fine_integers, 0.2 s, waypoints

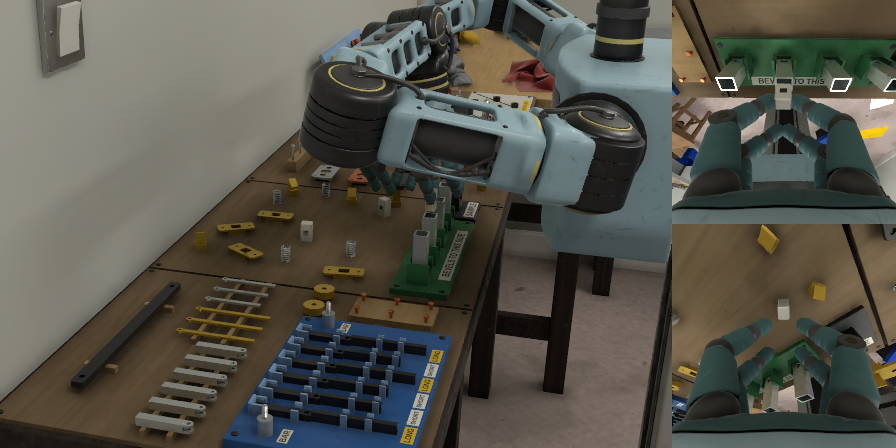R 369 -159 63, -9 6 -99, -62 -78 0, 24, tips 19 -20 131, 19 21 131, -19 20 131, -19 -19 131. L 262 14 122, -22 0 -97, 0 -100 0, 12, tips 19 13 130, 19 -15 131, -19 -7 128, -19 5 128. Base. Camera 90 1297 573, 23 -90 -37, -97 -26 2
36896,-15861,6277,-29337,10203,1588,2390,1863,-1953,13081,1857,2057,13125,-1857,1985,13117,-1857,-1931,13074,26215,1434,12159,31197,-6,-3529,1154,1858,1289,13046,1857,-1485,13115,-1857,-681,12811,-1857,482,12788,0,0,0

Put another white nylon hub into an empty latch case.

36875,-15817,4584,-29359,10226,1544,2389,1864,-2054,13083,1857,2047,13130,-1857,1975,13123,-1857,-1906,13014,26251,1293,11550,31216,79,-3598,0,1858,107,12557,1857,486,12234,-1857,199,12388,-1857,-373,12321,36,-42,8
